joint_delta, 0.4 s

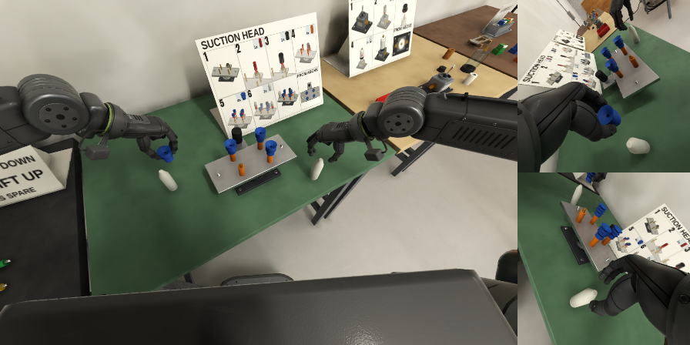R joints 105 72 -114 127 88 -43 0, 431 -194 104, 0 0 -100, 59 81 0, 38, tips 13 14 104, 20 65 105, 5 65 105, -9 34 55, -18 33 50. L joints 112 73 -112 127 94 -49 -1, 433 201 148, 0 1 -100, -60 80 1, 20, tips 13 -20 104, 20 -55 106, 5 -50 105, -8 -35 48, -18 -35 43. Torso joints 703. Base. Camera 123 -5 510, 54 -4 -84, -7 -100 0

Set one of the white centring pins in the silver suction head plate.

R501501500501501500500499t500500500i500500500m500500500r500500500l501500499 L517308516523434536711485t502482495i499510497m500507497r500500500l500500500 B500500500
